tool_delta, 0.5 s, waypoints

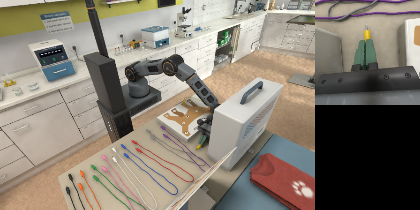R 180 676 575, -50 72 -48, -69 0 72, 1. Base. Camera 699, -5 58 81, 100 8 0

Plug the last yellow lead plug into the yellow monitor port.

R500500500500500500521 B500500500
